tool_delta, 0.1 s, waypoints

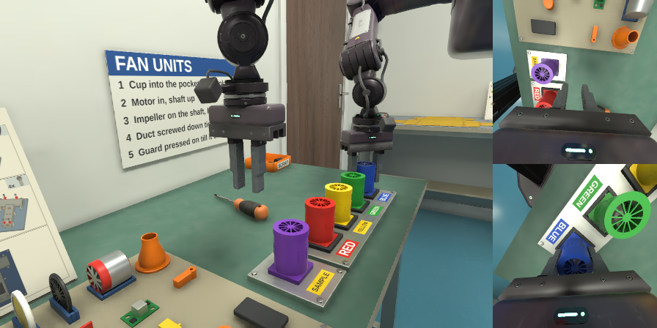R 284 229 693, 0 100 0, -99 0 -16, 51. L -2 145 437, 0 100 0, -81 0 58, 26. Base. Camera 281, -1 25 97, 100 4 0

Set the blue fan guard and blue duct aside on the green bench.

R500500498499500430495 L500500500500500500500 B500500500
